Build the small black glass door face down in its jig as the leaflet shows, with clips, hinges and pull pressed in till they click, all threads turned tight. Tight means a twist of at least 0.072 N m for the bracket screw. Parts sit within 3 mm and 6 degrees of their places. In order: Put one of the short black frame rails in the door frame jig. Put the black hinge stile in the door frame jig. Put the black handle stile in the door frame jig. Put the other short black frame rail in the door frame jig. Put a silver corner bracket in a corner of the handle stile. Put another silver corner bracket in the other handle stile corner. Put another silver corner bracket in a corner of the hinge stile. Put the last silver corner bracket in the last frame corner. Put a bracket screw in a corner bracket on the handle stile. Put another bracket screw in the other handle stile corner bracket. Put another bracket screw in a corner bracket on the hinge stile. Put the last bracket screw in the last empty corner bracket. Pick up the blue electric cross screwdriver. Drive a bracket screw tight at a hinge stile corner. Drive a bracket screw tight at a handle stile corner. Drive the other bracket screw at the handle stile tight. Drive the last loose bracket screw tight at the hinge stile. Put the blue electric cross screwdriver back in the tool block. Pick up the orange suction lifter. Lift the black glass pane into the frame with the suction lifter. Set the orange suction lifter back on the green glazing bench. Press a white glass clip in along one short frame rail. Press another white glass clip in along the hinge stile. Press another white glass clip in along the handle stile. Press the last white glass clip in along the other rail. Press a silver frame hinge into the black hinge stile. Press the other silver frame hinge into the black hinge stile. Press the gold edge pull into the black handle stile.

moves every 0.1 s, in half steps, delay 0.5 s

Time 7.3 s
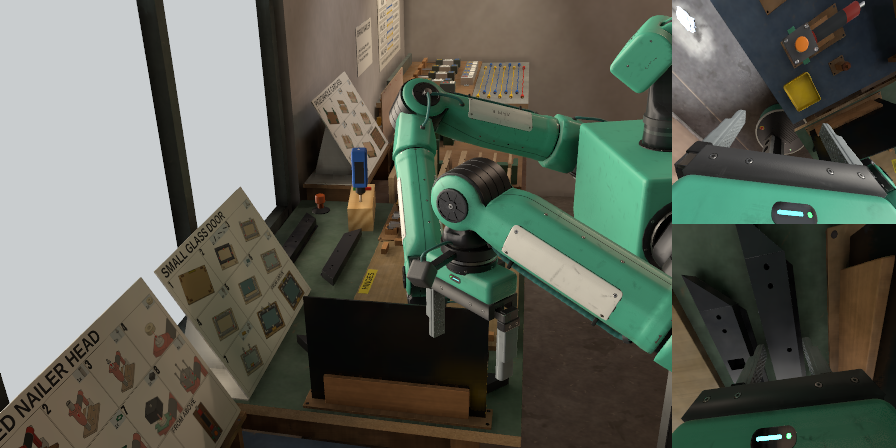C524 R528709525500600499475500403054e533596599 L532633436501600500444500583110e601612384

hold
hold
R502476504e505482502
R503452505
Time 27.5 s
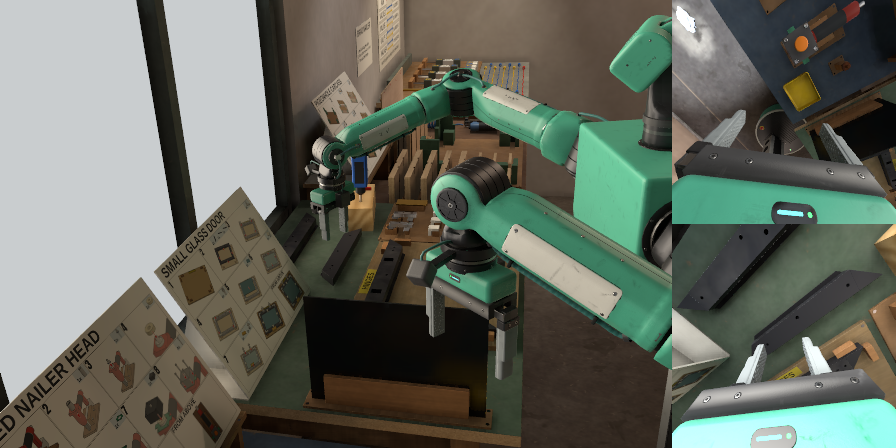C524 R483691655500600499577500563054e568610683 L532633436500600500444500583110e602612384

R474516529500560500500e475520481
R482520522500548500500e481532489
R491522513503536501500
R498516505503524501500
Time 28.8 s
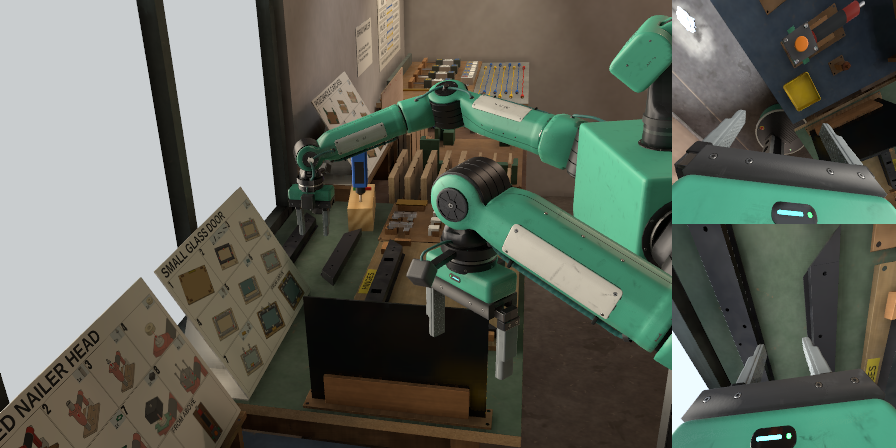C524 R471697668500600500597500477054e560616677 L532633436501600500444500583110e602612384

B528481500
B514490500
hold
hold
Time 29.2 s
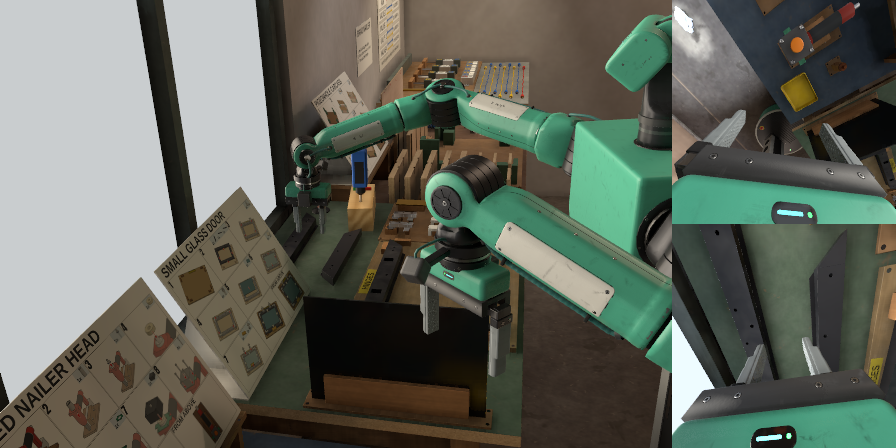C524 R467695671499600501597501477054e555616680 L528633438500600501444499583110e597612388

hold
hold
hold
hold
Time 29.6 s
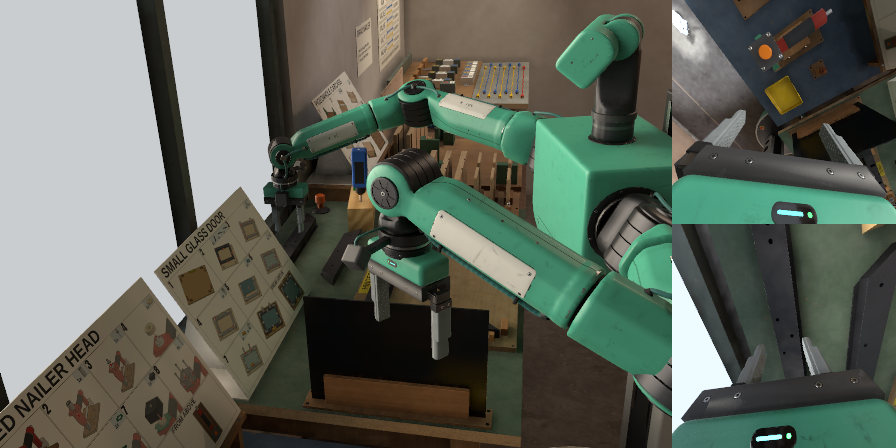C524 R454698680500600500597500477054e545615688 L515633448501600500444501583110e586613395

hold
hold
hold
hold
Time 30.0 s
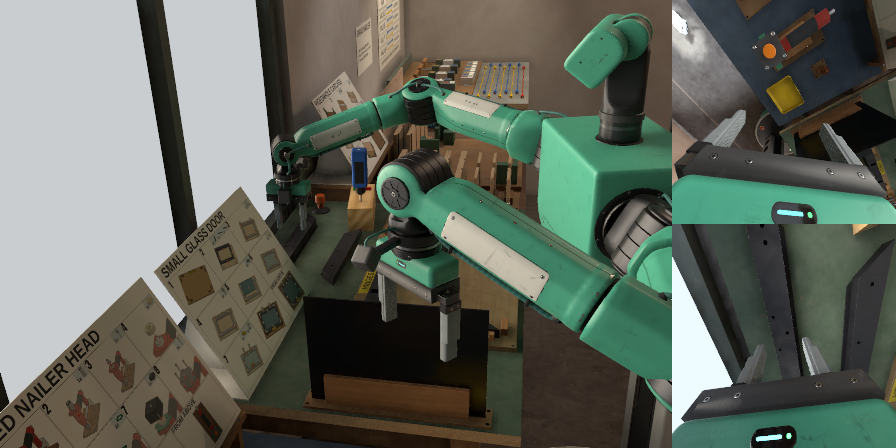C524 R454697679500600500597500477054e544616687 L516633447501600500444500583110e585612395

hold
hold
hold
R502498499
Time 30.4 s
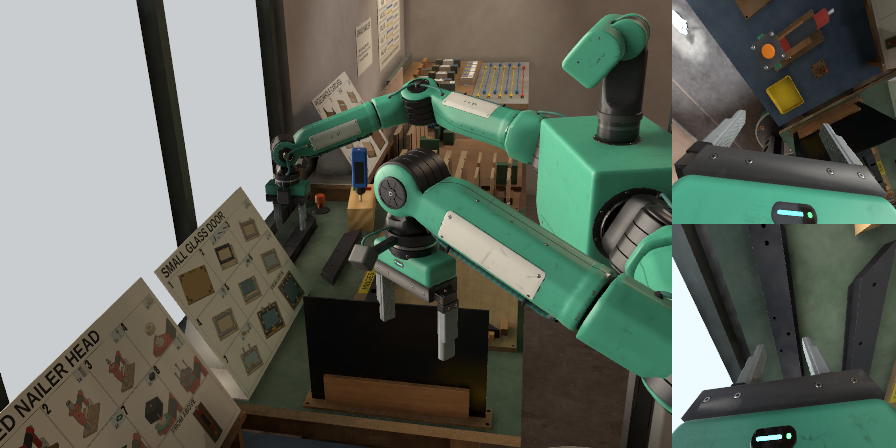C524 R455696679500600500597500477054e544616687 L516633447500600500444500583110e586612395

R502498499
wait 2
R504520503
R504540503499500503500
R504548503
R503540501
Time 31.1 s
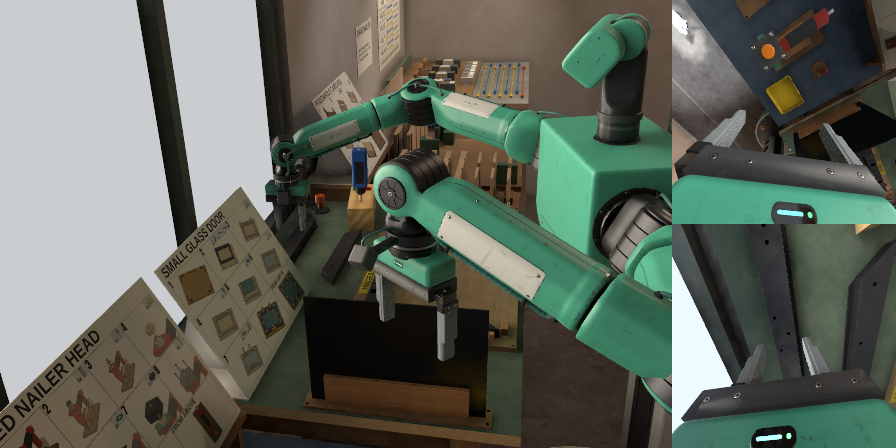C524 R454697679500600500597500477054e544616687 L516633447501600500444500583110e586612395

R503532501
R503526501
R502514499
hold
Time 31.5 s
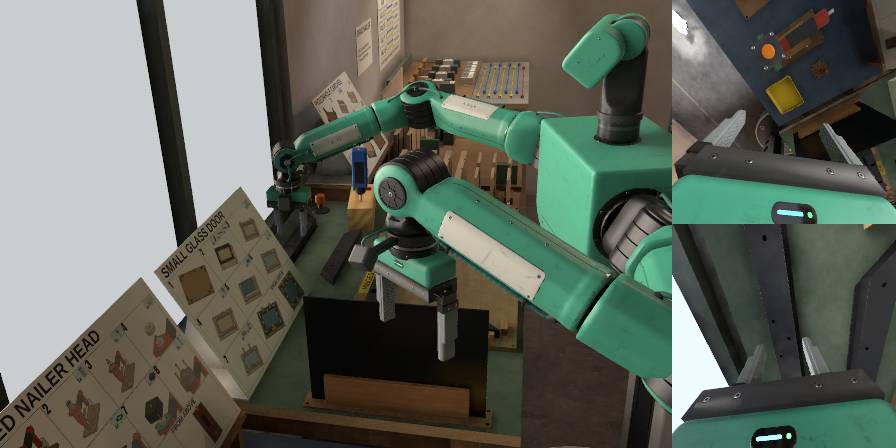C524 R455703679499600500597501477054e544619688 L516633447501600500444500583110e586612395

R502498499
R503498501500500500460
R503498501500500500460
R502498499500500500460
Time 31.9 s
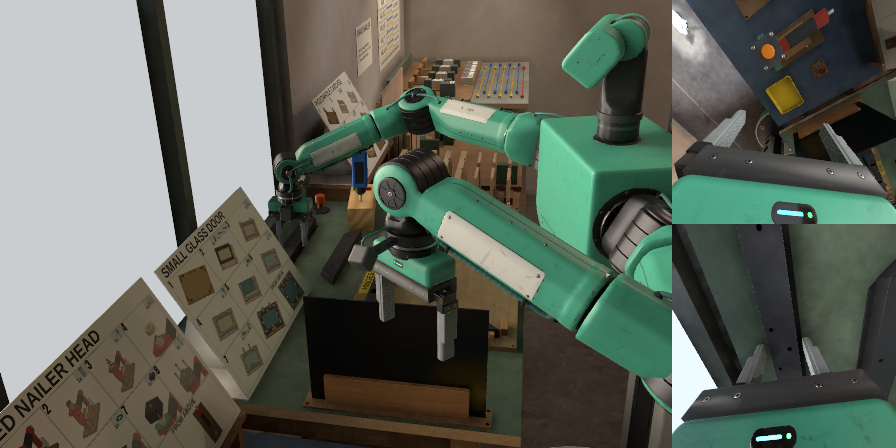C524 R455709679499600500597501477054e543621687 L516633447501600500444500583110e586612395

hold
hold
hold
hold
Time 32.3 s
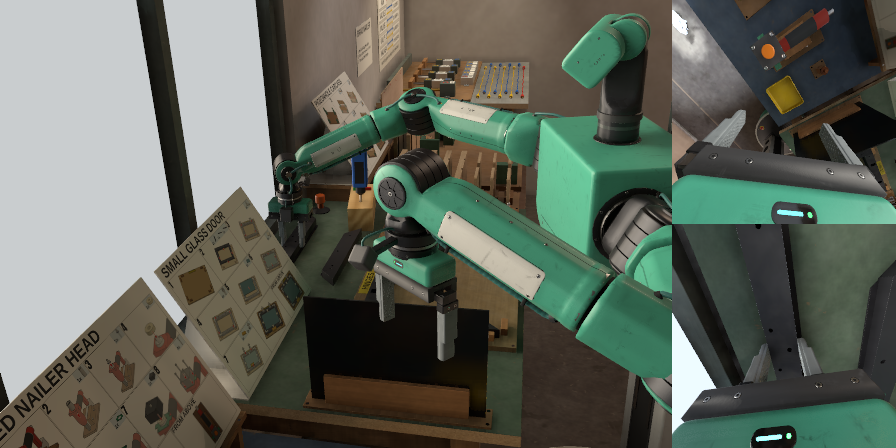C524 R455709679499600500597501477040e543622687 L516633447501600500444500583110e586612395

hold
R502472499500498500500
R502442499500492500500
R505418497500476500500
R510412493500462500500
R514414484500458500500
R517418476500458500500e513462504
R522422469500456500500
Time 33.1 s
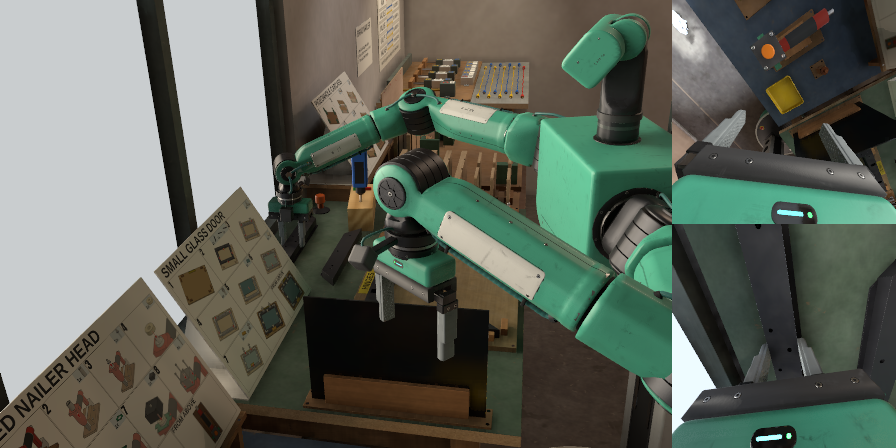C524 R455708679499600500597501477040e543621687 L516633447501600500444500583110e586613395

R527422461500454500500
R535426453500452500500
R538430447500452500500
R542436441502450499500
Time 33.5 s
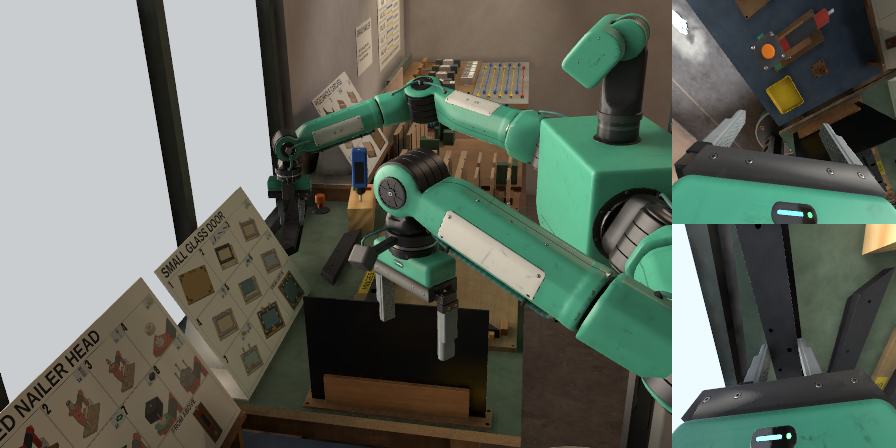C524 R456691677499600500600501501040e547614690 L516633447501600500444500583110e586612395

R544438433502448499500
R550442423500444500500
R557444417499442498500e508476498
R561448413499440498500e504474494
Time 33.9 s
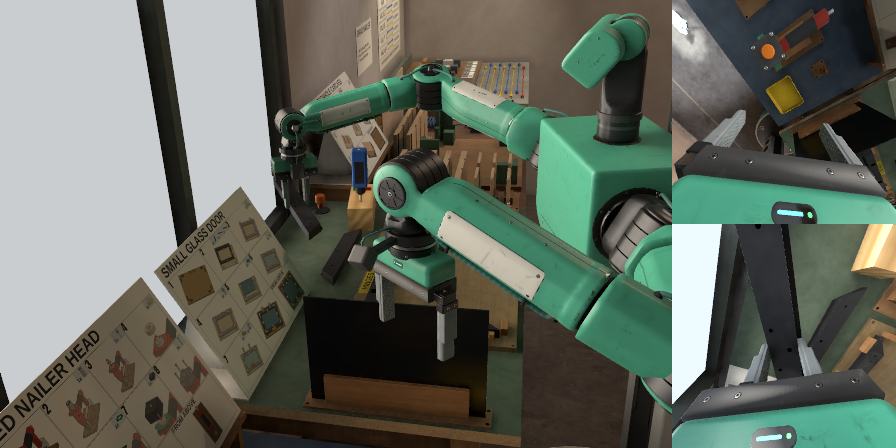C524 R462674668499600499593501538040e553606693 L516633447501600500444500583110e586612395

R563450407500438500500e499474489
R565454402500436500500
R565456399499434498500
R568460396501432497500
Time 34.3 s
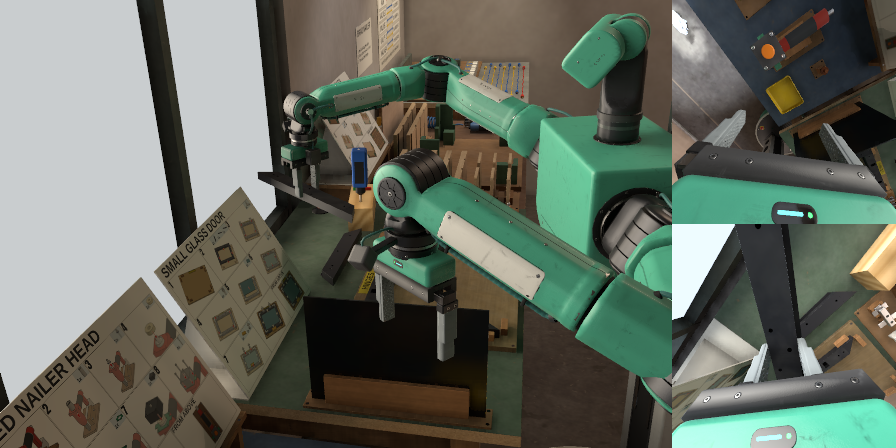C524 R471661653499600500571501571040e556601694 L516633447501600500444500583110e586612395

R568462396502434499500
R568462396500434500500e476470467
R569462397499434498500e474468462
R569462397499434498500e468468456
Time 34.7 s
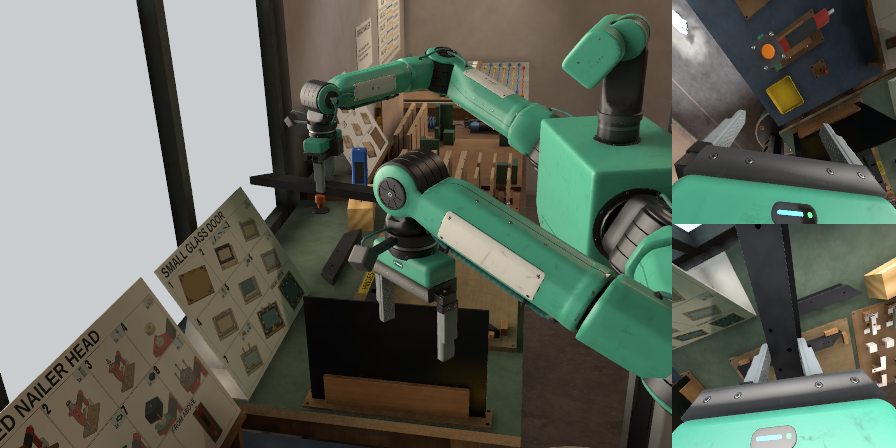C524 R484651633499600500532500595040e556596692 L516633447501600500444500583110e586613395

R567462398499434498500e465468448
R568462396499432498500e462468443
R568462396499432498500e460470435
R568462396500434500500e461468428
